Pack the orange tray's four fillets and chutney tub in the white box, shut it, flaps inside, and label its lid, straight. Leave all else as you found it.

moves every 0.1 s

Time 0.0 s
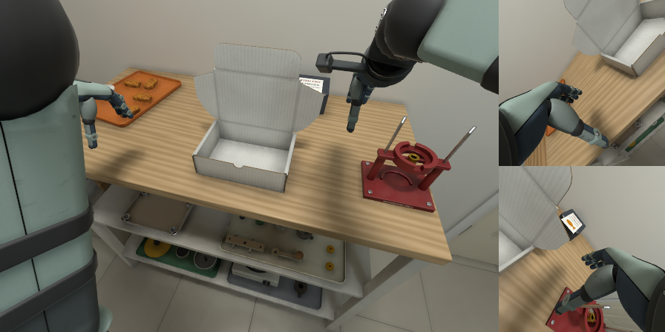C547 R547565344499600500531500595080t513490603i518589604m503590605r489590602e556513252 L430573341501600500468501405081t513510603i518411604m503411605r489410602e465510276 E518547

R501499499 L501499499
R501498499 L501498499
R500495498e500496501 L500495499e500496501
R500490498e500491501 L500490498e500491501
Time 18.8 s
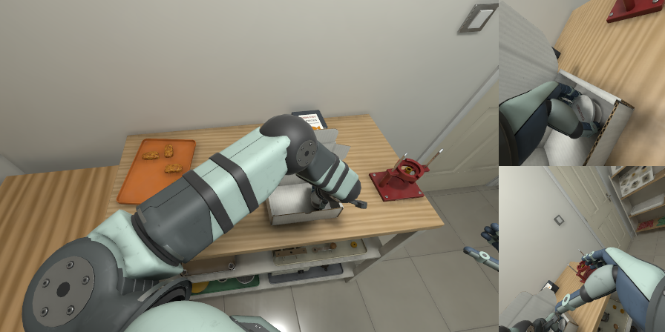C552 R603604287451508587586515548080t513490603i518589604m503590605r489590602e606584164 L555669346498599490484490402044t513489604i517432605m504431605r489436602e511566309 E532552

Lt500494500i500504500m500503500r500501500
L499498500t499500500i500501500m500501500r500501500
Lt500501500i500499500m500499500r500499500
L499497500
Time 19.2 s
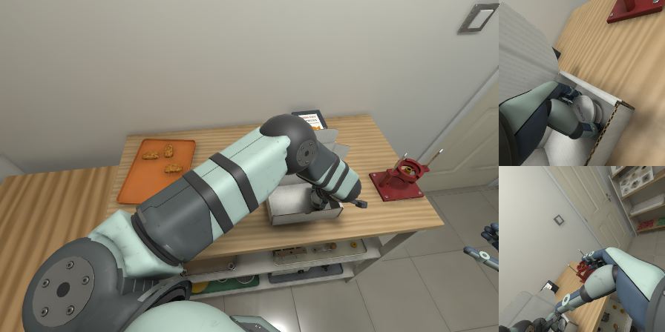C552 R603604287451508587586515548080t513490603i518589604m503590605r489590602e606584164 L555669346498599490484490402048t513491604i517431606m503430605r489436602e511566309 E532552

Lt501500500i500499500m500499500r500498500
L498498499i500499500m500499500r500498500
L498498499t500505500i500495500m500495500r500495500
L498495500t499510500i500492500m500492500r500488500
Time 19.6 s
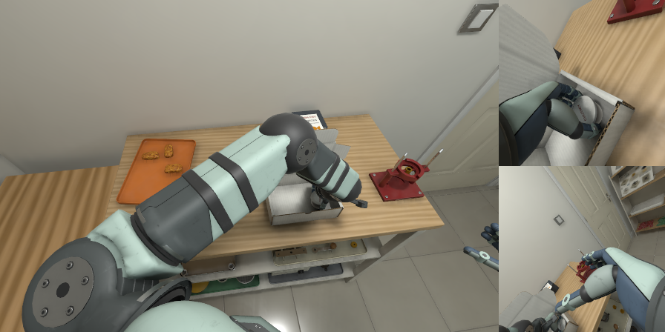C552 R603604287451508587586515548080t513490603i518589604m503590605r489590602e606584164 L555668346498599490484490402054t513494604i517427606m503426606r489431602e511565309 E532552

L498483500t499513500i500491500m500492500r500487500
L497470499t500507500i500495500
L489459498t500501500
L477457497500498500500
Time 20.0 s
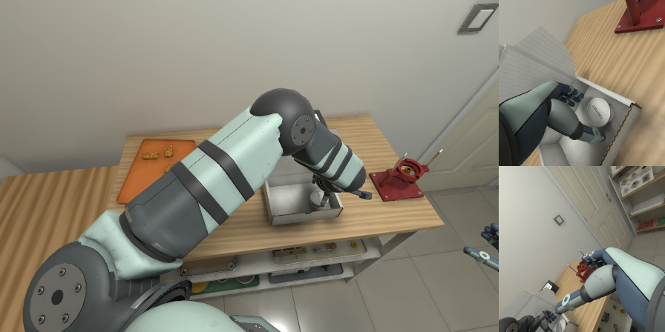C552 R603604287451508587586515548080t513490603i518589604m503590605r489590602e606584164 L553655346498599490484490402069t513502604i517421606m503420606r489420602e508555309 E532552

L459468495500496501500i501500500
R498499499 L443483492499494501500
L437491491499494501500
L436492491499494501500
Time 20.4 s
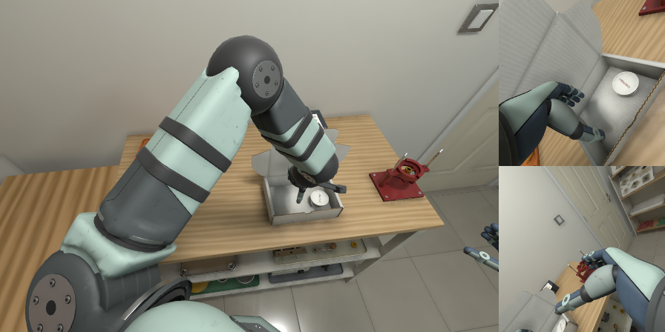C552 R603604287451508587586515548080t513490603i518589604m503590605r489590602e606584164 L531647342498599489492489401068t513501604i518421606m503420606r489420602e496540312 E532552

L437492492500494501500
L437493494500494501500
L436494497499494501500
L436495501499494501500
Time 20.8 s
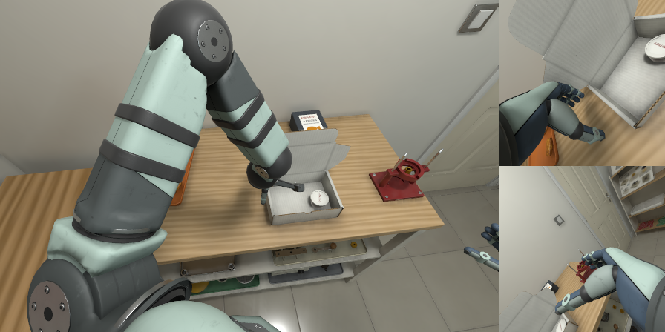C552 R603604287451508587586515548080t513490603i518589604m503590605r489590602e606584164 L504645340499599488501488401068t513501604i518421606m503420606r489420602e481532316 E532552

L437496507500495501500
L438497513500496501500
L440499520500497500500e440501510
L443502526500497500500e437505507
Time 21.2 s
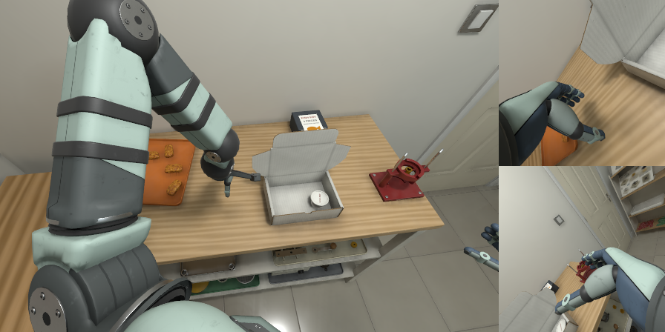C552 R604604287451508587586515548080t513490603i518589604m503590605r489590602e606584164 L479644347499599488506489401068t513501604i518421606m503420606r489420602e459530320 E532552

L444504530
L445505532501498501500
L447506532
L448508532502499501500
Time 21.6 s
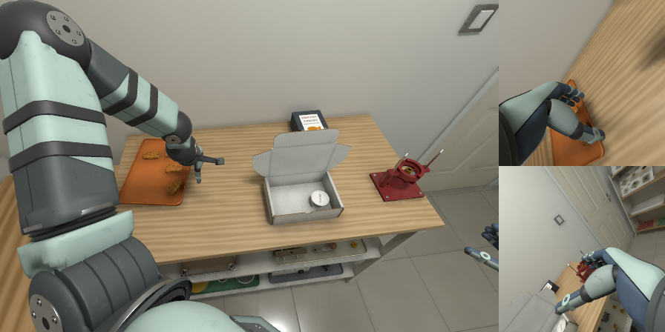C552 R604604287451508587586515548080t513490603i518589604m503590605r489590602e607584164 L457647360498599489509489401068t513501604i518421606m503420606r489420602e436534320 E532552

L448511532502499500500
L448513532503499500500
L450514531
L454514528503500501500
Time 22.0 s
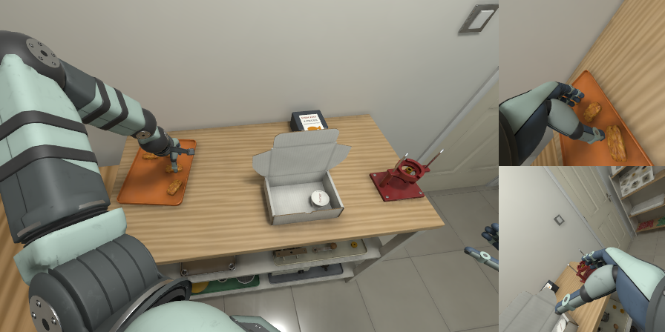C552 R604604287451508587586515548080t513490603i518589604m503590605r489590602e607584164 L435653374498600492511492401068t513501604i518421606m503420606r489420602e423542319 E532552

L463511522
L473508515502499500500e489515501
L486503508e492509500
L496500501501500500500
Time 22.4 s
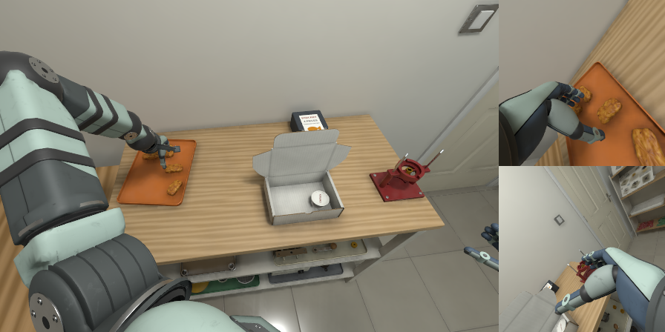C552 R604604287451508587586515548080t513490603i518589604m503590605r489590602e607584164 L426657380497600494511494401068t513501604i518421606m503420606r489420602e419548319 E532552

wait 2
L500499499
hold
L500500499
hold
